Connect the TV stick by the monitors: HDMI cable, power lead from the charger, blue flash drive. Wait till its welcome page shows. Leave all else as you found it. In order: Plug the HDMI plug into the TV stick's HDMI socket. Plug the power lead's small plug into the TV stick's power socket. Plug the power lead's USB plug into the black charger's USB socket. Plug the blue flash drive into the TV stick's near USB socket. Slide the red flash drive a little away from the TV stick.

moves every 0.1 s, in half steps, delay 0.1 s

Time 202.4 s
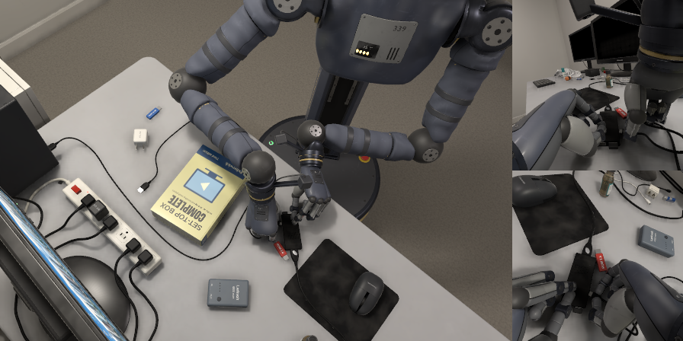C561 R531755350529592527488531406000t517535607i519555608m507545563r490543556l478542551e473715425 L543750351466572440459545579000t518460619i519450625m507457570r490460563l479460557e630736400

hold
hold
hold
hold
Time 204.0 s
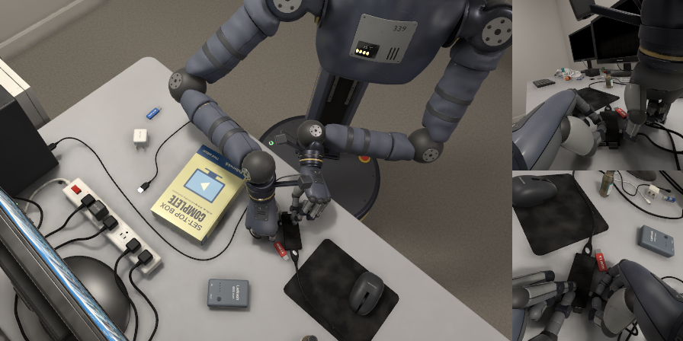C561 R531755350529592527488531406000t517535607i519555608m507545563r490543556l478542551e473715425 L543750351466572440459545579000t518460619i519450625m507457570r490460563l479460557e630736400

hold
hold
hold
hold
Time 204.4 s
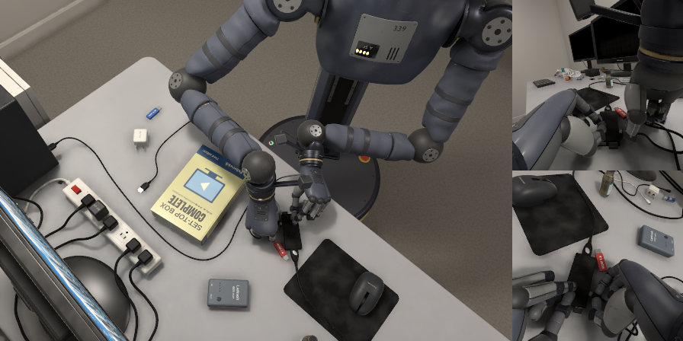C561 R531755350529592527488531406000t517535607i519555608m507545563r490543556l478542551e473715425 L543750351466572440459545579000t518460619i519450625m507457570r490460563l479460557e630736400

hold
hold
hold
hold
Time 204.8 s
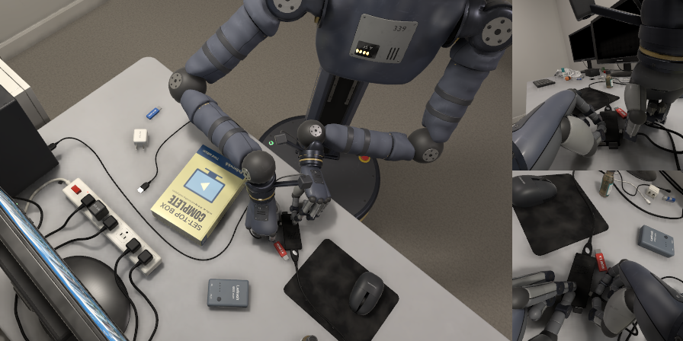C561 R531755350529592527488531406000t517535607i519555608m507545563r490543556l478542551e473715425 L543750351466572440459545579000t518460619i519450625m507457570r490460563l479460557e630736400

hold
hold
hold
hold
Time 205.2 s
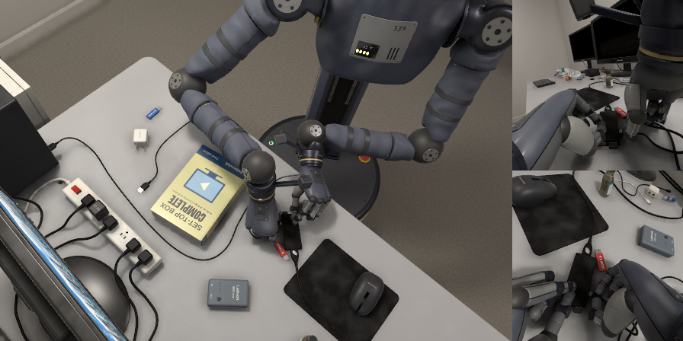C561 R531755350529592527488531406000t517535607i519555608m507545563r490543556l478542551e473715425 L543750351466572440459545579000t518460619i519450625m507457570r490460563l479460557e630736400

hold
hold
R500500500
R494498499496498500500
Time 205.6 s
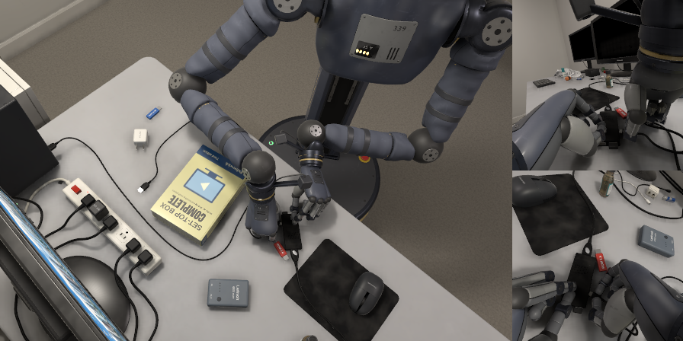C561 R531755350529592527488531406000t517535607i519554608m507545563r490543556l478542551e473715425 L543750351466572440459545579000t518460619i519450625m507457570r490460563l479460557e630736400

R487494499491494496500
R481490496488488489500t501507497i501494497
R473490495488484481500t501505498i501496498
R469494496489484479500m500499502r500499501l501499501
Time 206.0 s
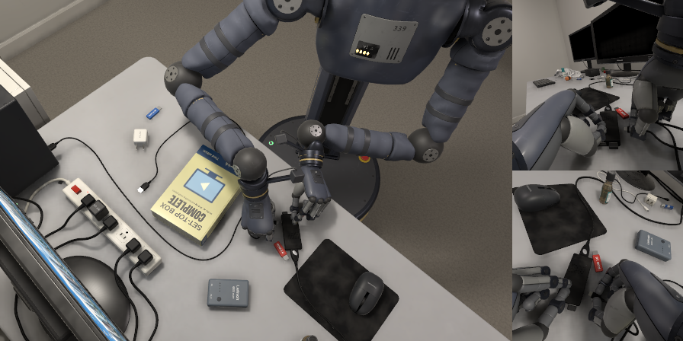C561 R527753349534591522498524403000t517535607i519555609m507545563r490543556l478542551e468712430 L543750351466572440459545579000t518460619i519450625m507457570r490460563l479460557e630736400

R471496495491486478500l501499502
R474498493493488481500m500499502r500499502e489492524
R480498494495490484500e495498518
R486498497495494489500m500500501
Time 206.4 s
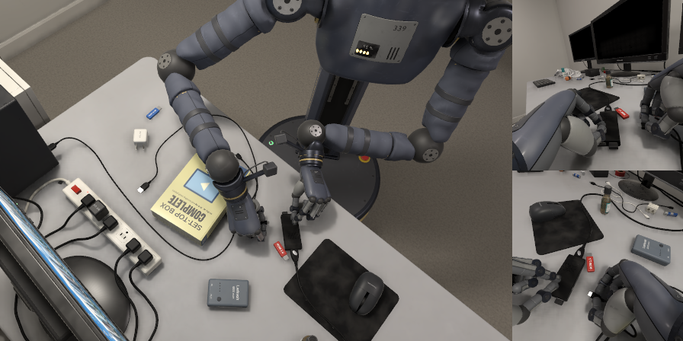C561 R523752348544587521510518402000t518534607i519555609m507544565r490542558l479541553e466710435 L543750351466572440459545579000t518460619i519450625m507457570r490460563l479460557e630736400

R492498498497498492500
hold
R499502498500500500500
hold
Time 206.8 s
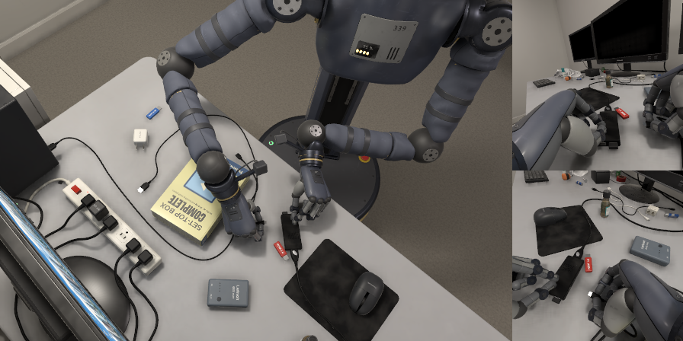C561 R521752348548586520512516402000t518534607i519555609m507544566r490542558l479541553e465710436 L543750351466572440459545579000t518460619i519450625m507457570r490460563l479460557e630736400

hold
hold
hold
hold
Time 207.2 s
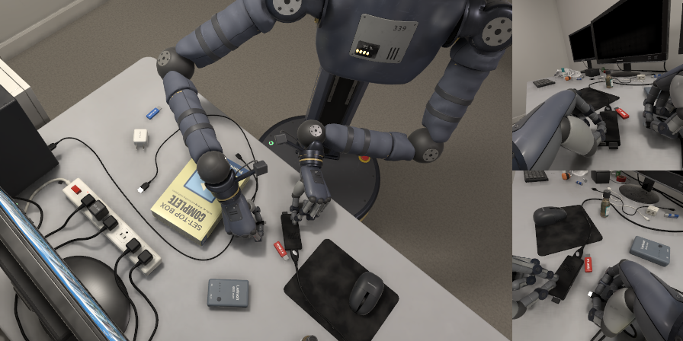C561 R521752348547586520512516402000t518534607i519555609m507544566r490542558l479541553e465710436 L543750351466572440459545579000t518460619i519450625m507457570r490460563l479460557e630736400

hold
hold
hold
hold
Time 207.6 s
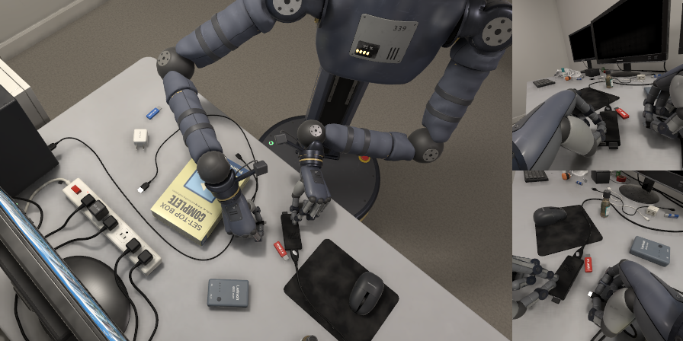C561 R521752348547586520512516402000t518534607i519555609m507544566r490542558l479541553e465710436 L543750351466572440459545579000t518460619i519450625m507457570r490460563l479460557e630736400

hold
hold
hold
hold
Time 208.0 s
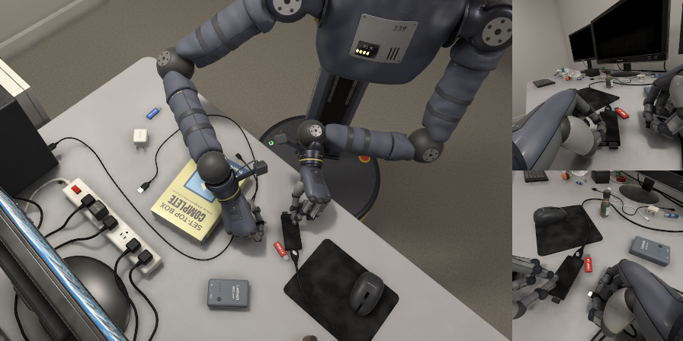C561 R521752348547586520512516402000t518534607i519555609m507544566r490542558l479541553e465710436 L543750351466572440459545579000t518460619i519450625m507457570r490460563l479460557e630736400

hold
hold
hold
hold
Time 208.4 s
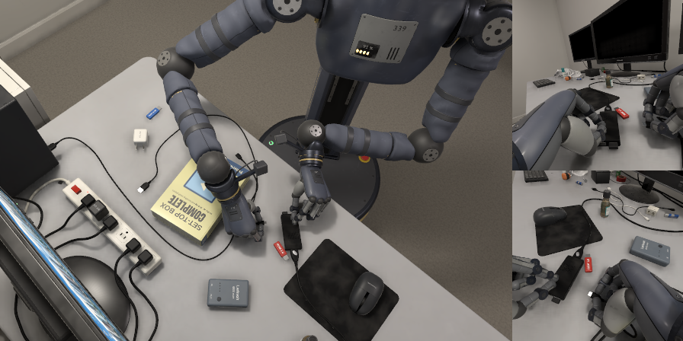C561 R521752348547586520512516402000t518534607i519555609m507544566r490542558l479541553e465710436 L543750351466572440459545579000t518460619i519450625m507457570r490460563l479460557e630736400

hold
hold
hold
hold
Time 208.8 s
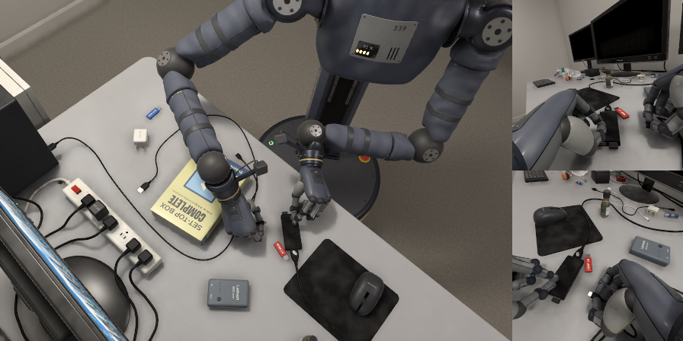C561 R521752348547586520512516402000t518534607i519555609m507544566r490542558l479541553e465710436 L543750351466572440459545579000t518460619i519450625m507457570r490460563l479460557e630736400

hold
hold
hold
hold
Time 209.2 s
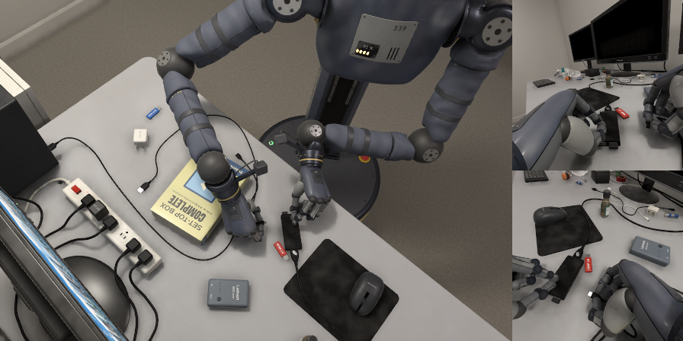C561 R521752348547586520512516402000t518534607i519555609m507544566r490542558l479541553e465710436 L543750351466572440459545579000t518460619i519450625m507457570r490460563l479460557e630736400

hold
hold
hold
hold
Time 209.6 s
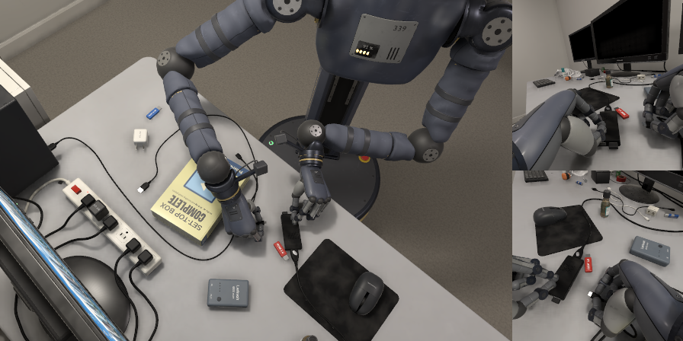C561 R521752348547586520512516402000t518534607i519555609m507544566r490542558l479541553e465710436 L543750351466572440459545579000t518460619i519450625m507457570r490460563l479460557e630736400

hold
hold
hold
hold
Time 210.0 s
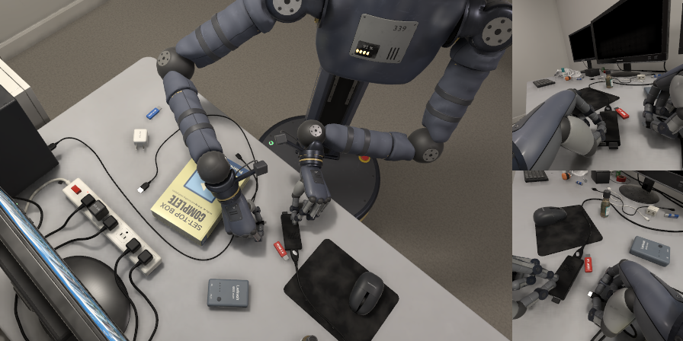C561 R521752348547586520512516402000t518534607i519555609m507544566r490542558l479541553e465710436 L543750351466572440459545579000t518460619i519450625m507457570r490460563l479460557e630736400

hold
hold
hold
hold
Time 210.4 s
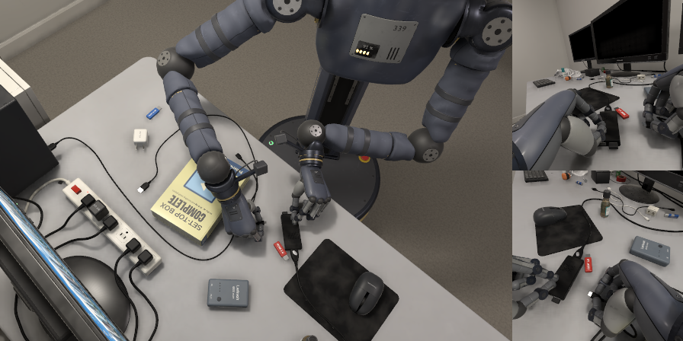C561 R521752348547586520512516402000t518534607i519555609m507544566r490542558l479541553e465710436 L543750351466572440459545579000t518460619i519450625m507457570r490460563l479460557e630736400

hold
hold
hold
hold
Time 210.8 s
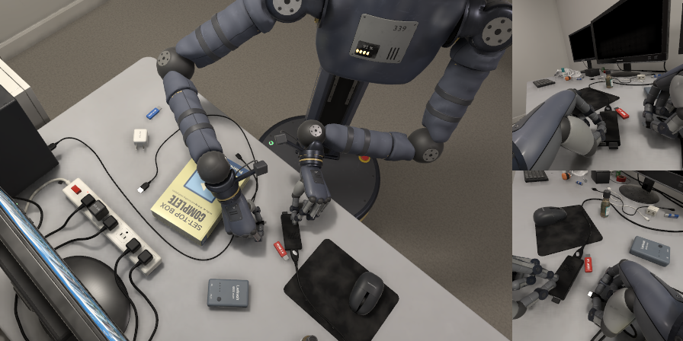C561 R521752348547586520512516402000t518534607i519555609m507544566r490542558l479541553e465710436 L543750351466572440459545579000t518460619i519450625m507457570r490460563l479460557e630736400

hold
hold
hold
R510502501504504510500
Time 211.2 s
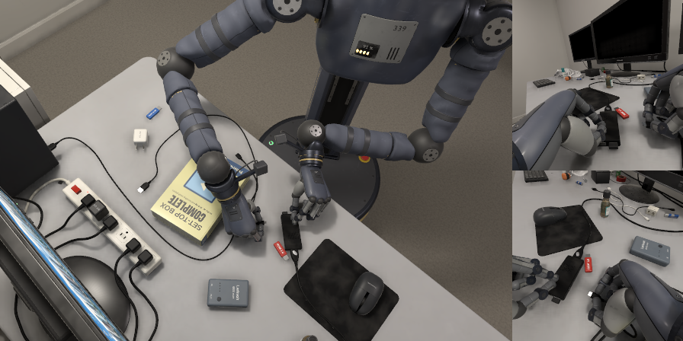C561 R521752348547586520512516402000t518534607i519555609m507544566r490542558l479541553e465710436 L543750351466572440459545579000t518460619i519450625m507457570r490460563l479460557e630736400

R521504503507510519500
R528504504509516525500
R530504502510516527500
R527506502509514522500
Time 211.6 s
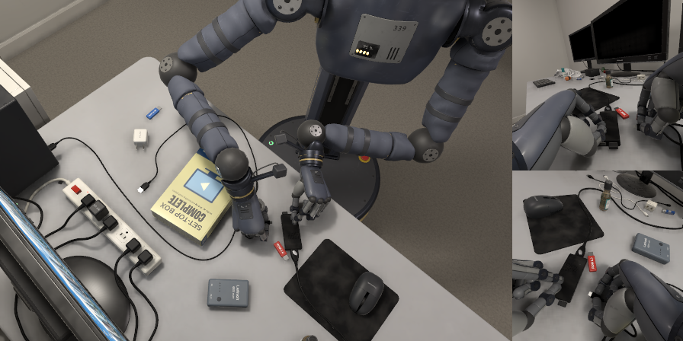C561 R526753349534591522499523403000t518534607i519555609m507544566r490542558l479541553e468712431 L543750351466572440459545579000t518460619i519450625m507457570r490460563l479460557e630736400

R523508500509512518500
R519510500507508512500
R514512500507506507500
hold
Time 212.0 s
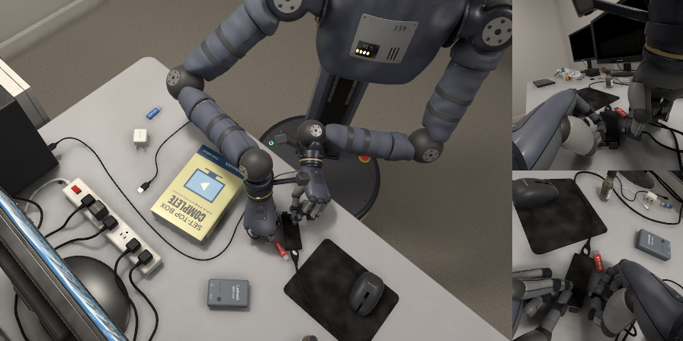C561 R530755349527593525490528405000t518534607i519555609m507544566r490542558l479541553e472715426 L543750351466572440459545579000t518460619i519450625m507457570r490460563l479460557e630736400

R502502499
hold
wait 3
R501504497
hold
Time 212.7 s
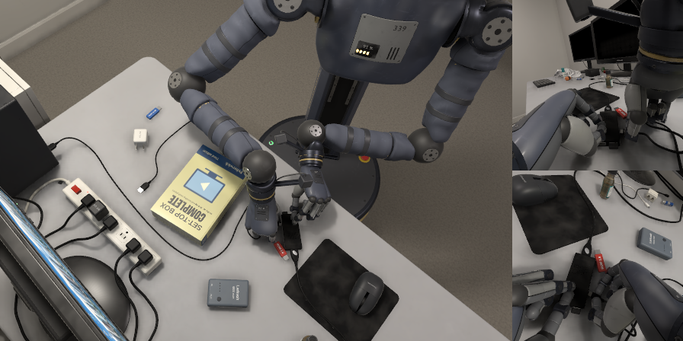C561 R530755349526593525489529405000t518534607i519554609m507544566r490542558l479541553e472715425 L543750351466572440459545579000t518460619i519450625m507457570r490460563l479460557e630736400

hold
Rt500507497i501495497
Ri501494497m500500499r500501499l500500499
Rt500508496i501493496m500501498r500501498
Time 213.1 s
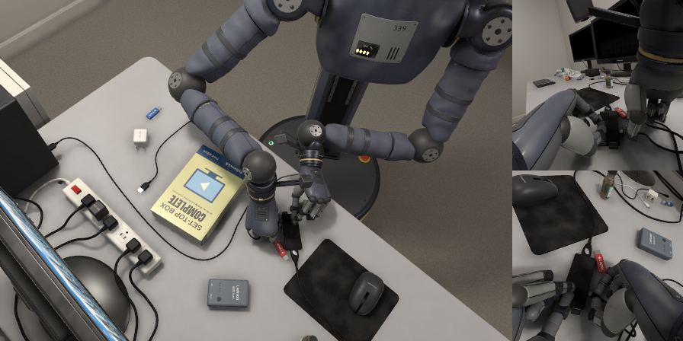C561 R531755349526593525489528405000t518534607i519554609m507544565r490542558l479541553e473715425 L543750351466572440459546579000t518460619i519450625m507457570r490460563l479460557e630736400

Rt501509496l500501499
Rt501509495l500501499
Ri502492495m500500499
hold
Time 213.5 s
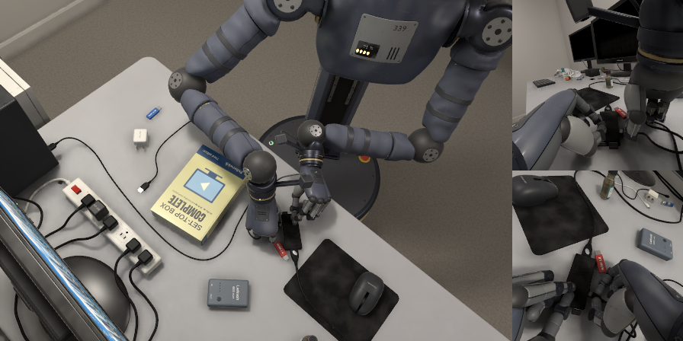C561 R531755349526593525489528405000t518534607i519554608m507545564r490543557l478542551e473715425 L543750351466572440459545579000t518460619i519450625m507457570r490460563l479460557e630736400

hold
Rt501508496i500493496r499500499
Rt501509495
Ri500492495
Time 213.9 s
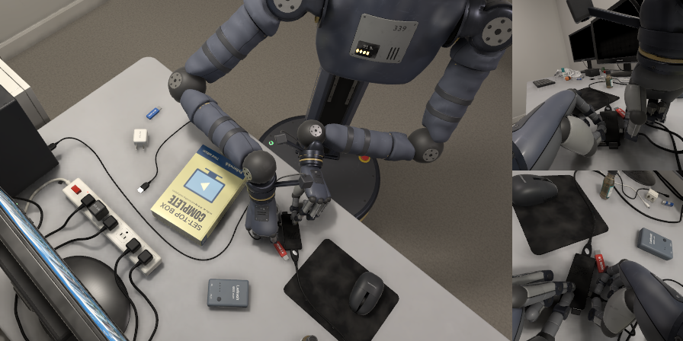C561 R531756349527593525489528405000t518534607i520554608m507545563r490543556l478542551e473715425 L543750351466572440459545579000t518460619i519450625m507457570r490460563l479460557e630736400

hold
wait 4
Li500504499
hold
hold
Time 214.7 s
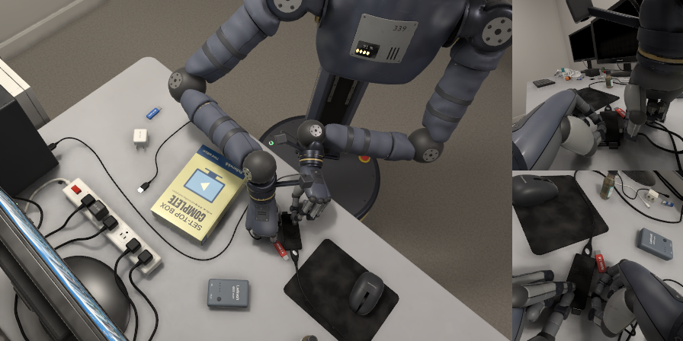C561 R531756349526593525489528405000t518534607i520554608m507545563r489543556l478542551e473715425 L543750351466572440459545579000t518460619i519450625m507457570r490460563l479460557e630736400

hold
R498504501498504504500
R499502503494506506500
R499502503496506505500
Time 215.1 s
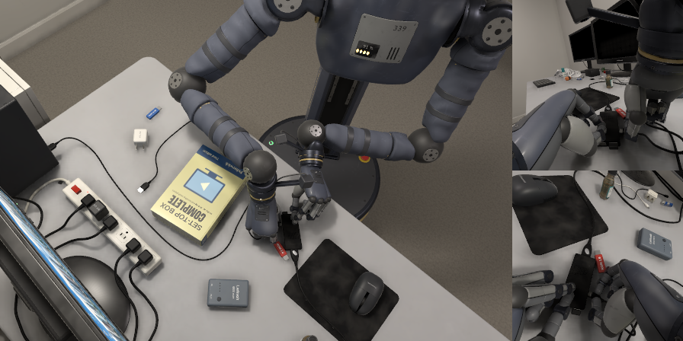C561 R531756349525594523487527404000t518534607i520554608m507545563r489543556l478542551e473715426 L543750351466572440459545579000t518460619i518450625m507457570r490460563l479460557e630736400

R500502500498506501500i500493496 Lt497507502i500503499
R503502501t501506497i500495497
Rt500506497m500500501r500500501l501499501
R500502500503500501500
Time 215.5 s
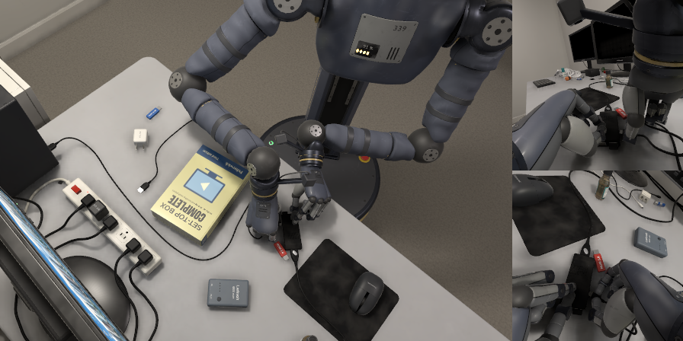C561 R531756349525595521484525404000t517534607i519554608m507545563r489543556l478542551e473716426 L543750351466572440459545579000t518461619i518450625m507457570r490460563l479460557e630736400

R500500500503500498500t501507497i501494497
R502500499505500497500t501508496r500500499
R502502499505500497500m500500499l500501499
R502500499505500497500t501506497i501495497
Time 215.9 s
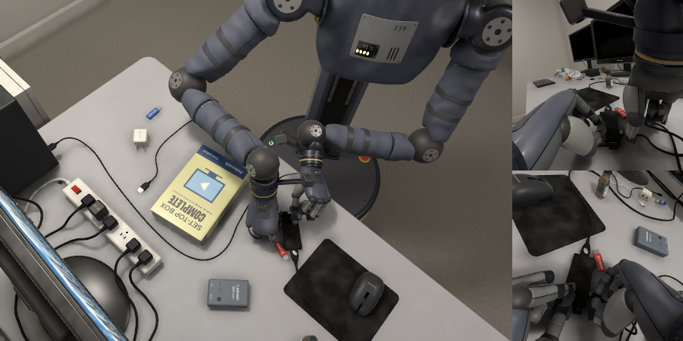C561 R531756349526594523484527405000t517534607i519554609m507545564r490543557l478541552e473716426 L543750351466572440459546579000t518461619i518450625m507457570r490460563l479460557e630736400

Rt501507497i501494497
R502502499503500498500t501508496i501493496
R500502500501500497500t501509496
Rt501509495i502492495
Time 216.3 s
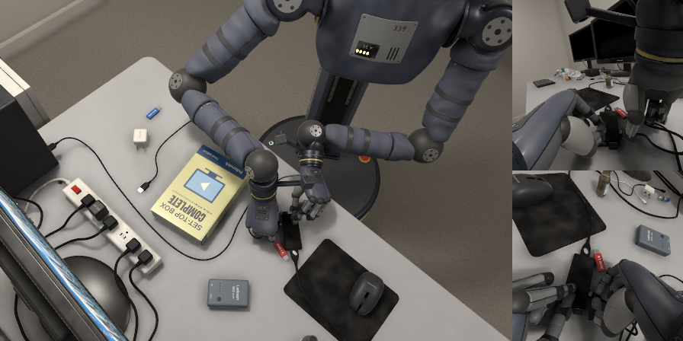C561 R531755349528593525485530406000t517534607i519554609m507545563r490543556l478542551e473715425 L543750351466572440459546579000t518461619i518450625m507457570r490460563l479460557e630736400

hold
Rt501507496i501494496
Rt501508496i501493496
Rt501507497i501494497
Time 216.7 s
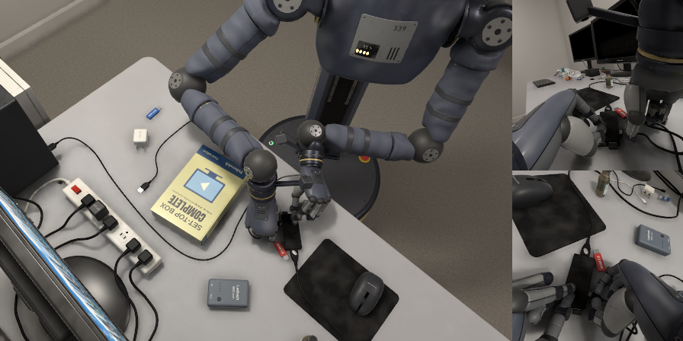C561 R531755349528593524485530406000t517534607i519554608m507545563r490543556l478542551e473715425 L543750351466572440459546579000t518461619i518450625m507457570r490460563l479460557e630736400

Rt501506497i501495497
Rt501507496i500494496
R503502501i500494497 Li500502499
Rt500505497i500495498m500500501r500500501l501499501
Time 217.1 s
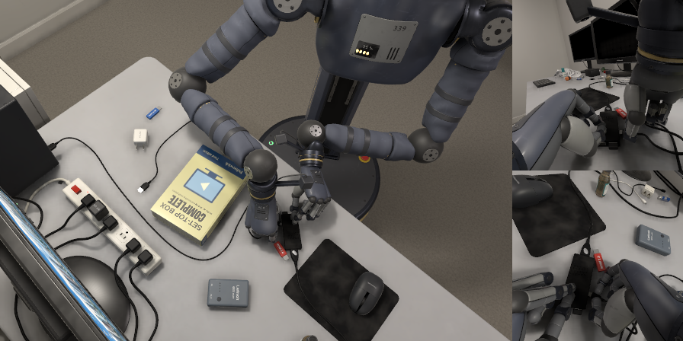C561 R531755349528593525485530406000t517534607i519554608m507545563r490543556l478542551e473715425 L543750351466572440459545579000t518461619i518450625m507457570r490460563l479460557e630736400

Rt501506497i501495497 Lt497507502
R500504500504502500500t501507496i501494496 Lt497507502
R500504500509502499500t501508496i501493496r500500499
R501504497513502499500t501509496m500500499l500501499 Lt497510503i500497501m500500499r500499498l500500499
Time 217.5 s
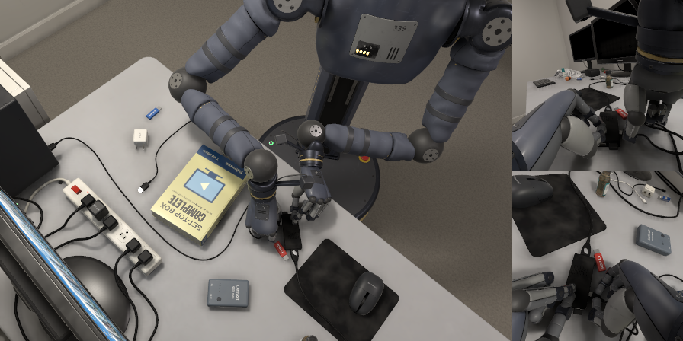C561 R531755350529592526484531406000t517534607i519554608m507545564r490543557l478541552e473715424 L544750351466572440458546579000t518461618i518452625m507457570r490460563l479460557e630736400

R499506498515502498500t501510495i501492496 Lt498504501i501502499r500499499
R500506500515502498500r500501499 Lt498503501i501504498
R500508500515502498500 Lt497502501i501505498
R501508502515502498500 Lt498501500i501505497
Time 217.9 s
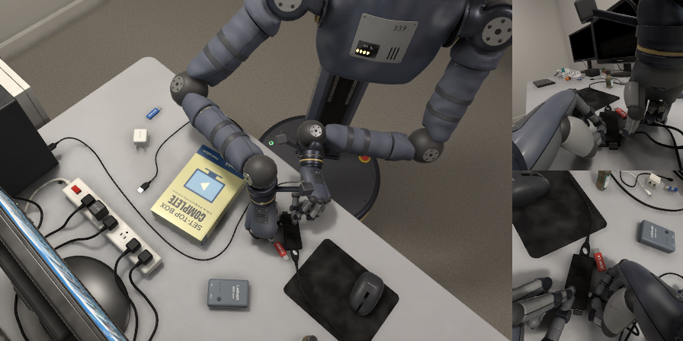C561 R531755349530589534483540410001t517534608i519554608m507545563r490543556l478542551e475715421 L544750351466572440458546579000t518462618i519452625m507457570r490459562l479460556e630736400

R501510502513500499500 Li501506497r500500499
R501510502509496499500 Lt498500500i501506497
R502510503504494500500 Lt497503501i499501499m500500497r500500497l500499498
R502510503503494501500 Lt496511503i497493502
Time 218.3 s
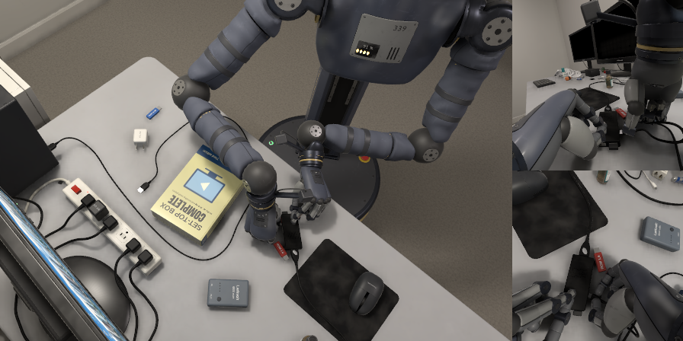C561 R531755349531587539485545412001t517533608i519553608m507545563r490543556l478542551e475714419 L544750351466572440458546579000t519462618i521454624m507457569r490459561l479460556e630736400

Lt496514504i497488503m500500505r500501505l500501505
hold
Lt496512505i499494502
Li499498501
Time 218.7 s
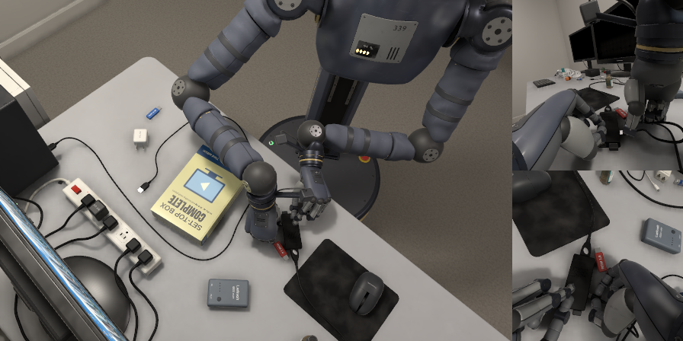C561 R531755349529587539486544411001t517533609i519553607m507545563r490543556l478542551e475714419 L543750351466572440458546579000t518463618i518447626m507457572r491460564l478461559e630736400

Lt496511505i499500500
Lt496509504i499502499
Lt497509505i500502500
Lt497508504
Lt497508504i500502500
